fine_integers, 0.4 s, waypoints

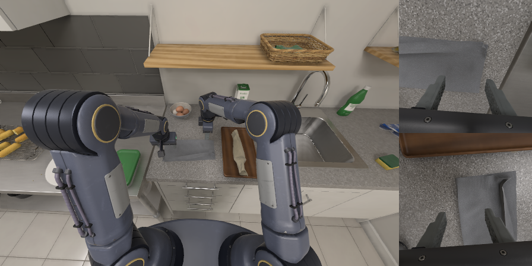R 582 -8 113, 13 1 -99, -99 -3 -13, 58. L 486 189 102, 27 2 -96, -8 100 0, 60. Base. Head 3 48. Camera 52 5 695, 67 3 -74, 5 -100 0
58154,-800,11339,-21865,21186,-1365,5802,48611,18857,10233,-1188,28603,154,6036,0,0,0,519,8351

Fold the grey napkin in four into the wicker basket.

59743,2045,10496,-26332,16060,-597,6102,48763,15525,9712,-1171,28872,143,6036,0,-1,0,515,8343
